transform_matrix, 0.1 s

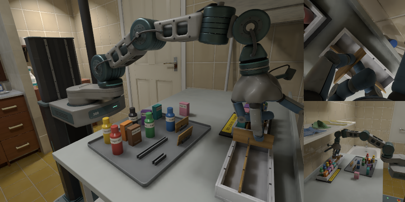R 790 72 93, 17 5 -98, 5 -100 -4, 0, tips 0 -10 158, 126 0 136, 0 9 158, 24 0 99. Base. Camera 808 -384 315, -60 74 -30, 79 61 -6
matrix: 0.984 0.049 0.170 0.790 0.042 -0.998 0.046 0.072 0.172 -0.038 -0.984 0.093; gripper: 0.000; thumb: 0.000 -0.010 0.158; index: 0.126 0.000 0.136; middle: 0.000 0.009 0.158; ring: 0.024 0.000 0.099
base: 0.000 0.000 0.000

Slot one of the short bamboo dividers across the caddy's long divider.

matrix: 0.984 0.050 0.172 0.790 0.045 -0.998 0.038 0.072 0.173 -0.030 -0.984 0.091; thumb: 0.000 -0.007 0.156; index: 0.127 0.000 0.135; middle: 0.000 0.004 0.156
